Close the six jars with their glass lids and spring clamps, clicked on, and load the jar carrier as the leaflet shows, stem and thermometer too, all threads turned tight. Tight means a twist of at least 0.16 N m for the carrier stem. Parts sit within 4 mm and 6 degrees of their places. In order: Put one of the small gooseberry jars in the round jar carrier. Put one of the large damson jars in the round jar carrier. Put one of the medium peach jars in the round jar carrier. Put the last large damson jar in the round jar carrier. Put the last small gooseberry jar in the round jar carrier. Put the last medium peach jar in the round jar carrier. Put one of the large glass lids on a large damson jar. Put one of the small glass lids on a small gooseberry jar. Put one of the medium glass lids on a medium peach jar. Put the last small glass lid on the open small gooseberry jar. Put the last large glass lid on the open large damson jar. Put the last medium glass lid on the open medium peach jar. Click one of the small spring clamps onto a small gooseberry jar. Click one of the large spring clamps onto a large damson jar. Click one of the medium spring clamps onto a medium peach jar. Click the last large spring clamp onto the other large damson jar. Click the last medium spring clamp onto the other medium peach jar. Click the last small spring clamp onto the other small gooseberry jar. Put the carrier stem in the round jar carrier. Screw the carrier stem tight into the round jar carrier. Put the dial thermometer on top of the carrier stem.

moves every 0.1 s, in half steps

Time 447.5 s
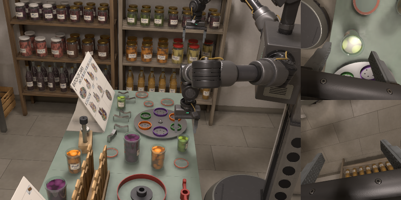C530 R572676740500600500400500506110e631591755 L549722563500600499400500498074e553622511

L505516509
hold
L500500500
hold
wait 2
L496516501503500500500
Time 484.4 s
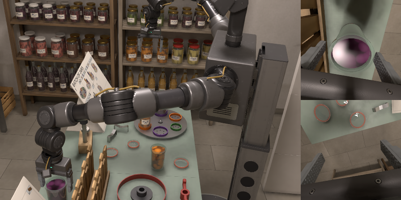C530 R505676695500600500400500508110e564591709 L425722471500600500402500519093e483630464

L500500500500500500460
L500500500500500500460
L502500499500500500460
L502500499500500500490
L503488500500500500490
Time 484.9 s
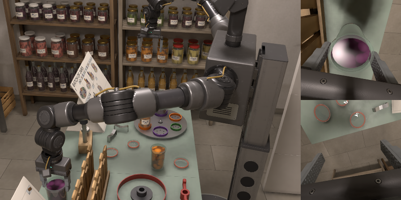C530 R505676695500600500400500508110e564591709 L425722471500600500402500519077e483630463

L503464503499500498490
L505428509
L513394518
L521374527501502502500
L523368530
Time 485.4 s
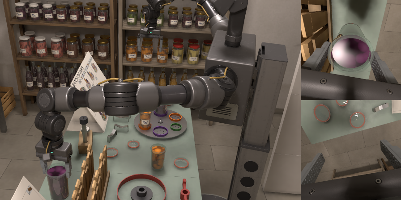C530 R505676695500600500400500508110e564591709 L427704473500600500402500520077e485620462

L525372532e523418502
L525374532e525406513
L530388540e527414513
L539412551e528430508
L552444566500502500500e527448501
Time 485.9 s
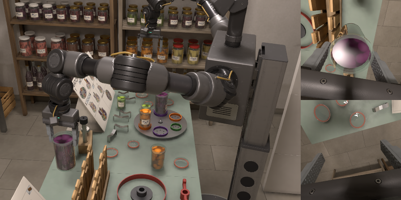C530 R505676695500600500400500508110e564591709 L434677483500600500402500520077e492601463

L566472583e524458498
L577488595e519470497
L582494601500502500500e511480501
L582494604502504499500e502484511
L580494602e496484522
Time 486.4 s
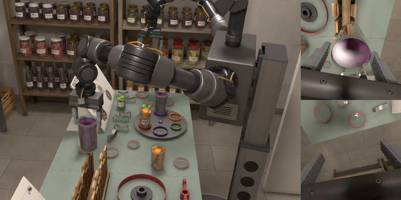C530 R505676695500600500400500508110e564591709 L452674505500600500402500522077e496594463

L580496602e491482532
L580498602500502500500e487482543
L580504602e482484553
L580514602502504499500e476490561
L579526598e472494572
